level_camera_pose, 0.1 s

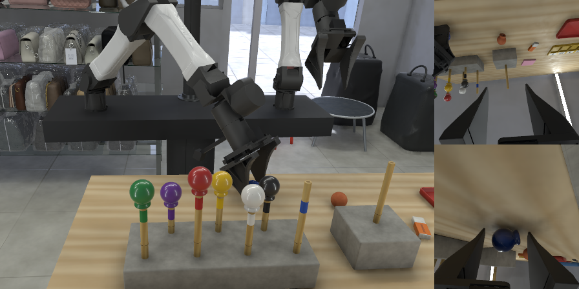R 100 437 740, 53 74 -41, 61 1 80, 66. L 280 221 861, 9 65 -76, 99 -2 11, 58. Camera 1252, 2 41 91, 100 -5 0
R525609435553574459561501580066 L570555465509565424599498511058

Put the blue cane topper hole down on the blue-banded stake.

R523604436552574458562501579066 L564561461504573431600496503058
